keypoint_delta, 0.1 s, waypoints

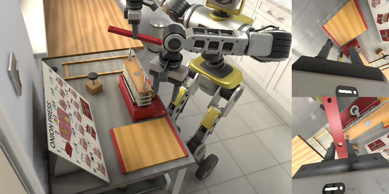R -13 519 983, 6 100 0, -5 0 -100, 32. L 98 529 600, 0 100 0, -86 0 51, 57. Base. Camera 801, 4 67 74, 100 -6 0

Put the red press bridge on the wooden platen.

R499499455536497474494497497 L500499500500501499500500499 B500500500
